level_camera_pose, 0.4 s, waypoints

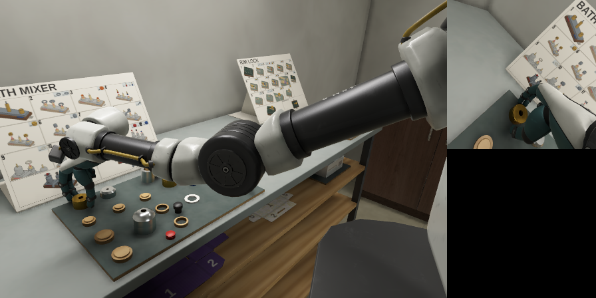R -333 407 629, 0 100 0, -87 0 49, 48, tips 15 15 124, 23 78 125, 7 79 125, -10 41 66, -22 39 59. Base. Camera 434, 1 39 92, 100 -2 0
R417602407500600500413500549048t500500500i500500500m500500500r500500500l500500500 B500500500

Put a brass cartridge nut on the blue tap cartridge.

R417603407500600500413500549042t500506500i500496500m500495500r500500499l500500499
